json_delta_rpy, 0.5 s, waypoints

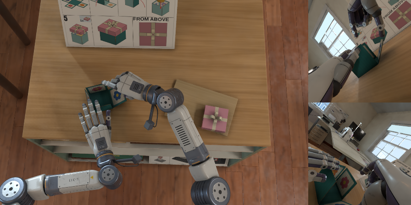R 731 -9 810, 24 53 -81, 29 76 58, 57, tips 15 -2 124, 15 95 126, 6 44 74, -10 40 66, -21 39 60. L 627 52 717, 61 25 -75, -71 -23 -66, 30, tips 56 -104 74, 27 -145 95, 4 -154 102, -17 -145 97, -40 -122 87. Base. Camera 330 -146 2023, 28 0 -96, 2 -100 1

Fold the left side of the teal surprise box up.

{"right": {"position": {"x": 6.0, "y": -28.6, "z": -32.9}, "rotation": {"roll": 2.5, "pitch": 0.8, "yaw": 3.4}, "grip": 0.58, "thumb": {"thumb_x": 1.2, "thumb_y": 1.0, "thumb_z": 0.7}, "index": {"index_x": 0.0, "index_y": 0.1, "index_z": 0.0}, "middle": {"middle_x": 0.0, "middle_y": 0.0, "middle_z": 0.1}, "ring": {"ring_x": 0.0, "ring_y": 0.1, "ring_z": -0.6}, "little": {"little_x": 0.3, "little_y": 0.0, "little_z": 0.0}}, "left": {"position": {"x": 1.0, "y": 1.0, "z": -8.6}, "rotation": {"roll": 0.3, "pitch": 1.6, "yaw": 0.0}, "grip": 0.15, "thumb": {"thumb_x": 0.0, "thumb_y": 0.1, "thumb_z": 0.1}, "index": {"index_x": 1.0, "index_y": 10.0, "index_z": 10.4}, "middle": {"middle_x": 1.0, "middle_y": 2.6, "middle_z": 2.1}, "little": {"little_x": -0.6, "little_y": -2.0, "little_z": -2.9}}, "base": {"forward": 0.0, "left": 0.1, "turn_left": 0.0}}
